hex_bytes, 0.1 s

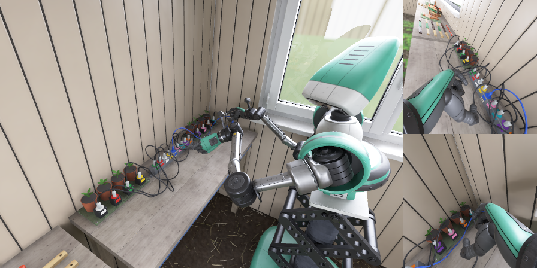R 179 585 1234, -84 54 8, 5 -7 100, 34, tips 16 13 109, 15 81 111, 6 44 74, -10 40 66, -21 39 59. L -12 588 917, -60 55 58, 65 -9 75, 34, tips 15 -13 109, 15 -81 111, 6 -44 74, -10 -40 66, -21 -39 59. Base. Camera 734, 2 50 87, 100 -3 0

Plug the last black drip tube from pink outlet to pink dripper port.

7F07E277B800800800A448008008008008008008008008008008008008008008008027FC777800800800A50800800800800800800800800800800800800800800800800800800
